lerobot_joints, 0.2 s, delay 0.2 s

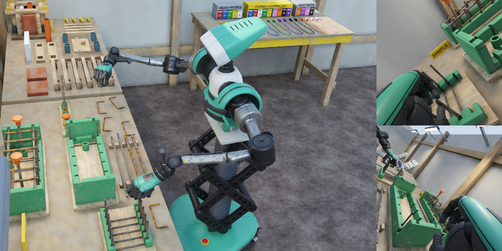R joints 48 54 -23 73 122 -72 -67, 578 -301 240, 26 51 -82, 37 73 57, 9, tips 18 30 106, 18 64 108, 6 43 74, -10 40 66, -21 39 60. L joints 72 92 -82 113 51 -36 46, 504 418 126, 18 2 -98, -98 -6 -19, 7, tips 18 -30 106, 18 -62 108, 7 -43 74, -10 -40 66, -21 -39 59. Torso joints 268. Base. Camera 696 1618 1284, -25 -80 -55, -97 25 7
{"right_j1.pos": 48.5, "right_j2.pos": 53.9, "right_j3.pos": -22.5, "right_j4.pos": 72.5, "right_j5.pos": 121.8, "right_j6.pos": -72.0, "right_j7.pos": -67.4, "right_grip.pos": 10, "right_thumb_x.pos": 17.6, "right_thumb_y.pos": 29.5, "right_thumb_z.pos": 106.3, "right_index_x.pos": 17.7, "right_index_y.pos": 64.4, "right_index_z.pos": 107.7, "right_middle_x.pos": 6.4, "right_middle_y.pos": 43.3, "right_middle_z.pos": 74.1, "right_ring_x.pos": -9.7, "right_ring_y.pos": 40.2, "right_ring_z.pos": 66.3, "right_little_x.pos": -21.1, "right_little_y.pos": 39.3, "right_little_z.pos": 59.8, "left_j1.pos": 72.0, "left_j2.pos": 91.8, "left_j3.pos": -81.7, "left_j4.pos": 113.0, "left_j5.pos": 50.7, "left_j6.pos": -35.8, "left_j7.pos": 46.1, "left_grip.pos": 7, "left_thumb_x.pos": 17.6, "left_thumb_y.pos": -30.3, "left_thumb_z.pos": 106.2, "left_index_x.pos": 17.9, "left_index_y.pos": -61.6, "left_index_z.pos": 107.6, "left_middle_x.pos": 6.5, "left_middle_y.pos": -43.2, "left_middle_z.pos": 73.9, "left_ring_x.pos": -9.6, "left_ring_y.pos": -39.8, "left_ring_z.pos": 66.4, "left_little_x.pos": -21.4, "left_little_y.pos": -39.3, "left_little_z.pos": 59.4, "t1.pos": 267.6, "forward.pos": 0.0, "left.pos": 0.0, "turn_left.pos": 0.0}

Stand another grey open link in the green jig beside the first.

{"right_j1.pos": 48.5, "right_j2.pos": 53.9, "right_j3.pos": -22.5, "right_j4.pos": 72.5, "right_j5.pos": 121.8, "right_j6.pos": -71.9, "right_j7.pos": -67.4, "right_grip.pos": 10, "right_thumb_x.pos": 17.6, "right_thumb_y.pos": 29.7, "right_thumb_z.pos": 106.1, "right_index_x.pos": 17.8, "right_index_y.pos": 64.4, "right_index_z.pos": 107.2, "right_middle_x.pos": 6.3, "right_middle_y.pos": 43.2, "right_middle_z.pos": 74.1, "right_ring_x.pos": -9.7, "right_ring_y.pos": 40.2, "right_ring_z.pos": 66.4, "right_little_x.pos": -20.9, "right_little_y.pos": 39.4, "right_little_z.pos": 59.8, "left_j1.pos": 71.2, "left_j2.pos": 91.2, "left_j3.pos": -82.3, "left_j4.pos": 112.5, "left_j5.pos": 48.9, "left_j6.pos": -34.8, "left_j7.pos": 47.6, "left_grip.pos": 0, "left_thumb_x.pos": 17.6, "left_thumb_y.pos": -33.7, "left_thumb_z.pos": 106.2, "left_index_x.pos": 18.9, "left_index_y.pos": -53.9, "left_index_z.pos": 107.6, "left_middle_x.pos": 6.5, "left_middle_y.pos": -44.0, "left_middle_z.pos": 73.4, "left_ring_x.pos": -9.6, "left_ring_y.pos": -39.8, "left_ring_z.pos": 66.5, "left_little_x.pos": -21.0, "left_little_y.pos": -39.1, "left_little_z.pos": 58.8, "t1.pos": 267.7, "forward.pos": 0.0, "left.pos": -0.1, "turn_left.pos": 0.0}
